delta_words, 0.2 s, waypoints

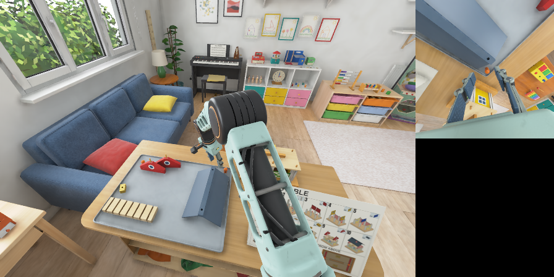R 42 645 602, 21 96 18, -67 0 74, 55. Base. Camera 810, 0 63 77, 100 0 0

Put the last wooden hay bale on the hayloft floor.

R left 51 down 10 near 18 tipnear 1 cw 5 tipleft 1 B500500500
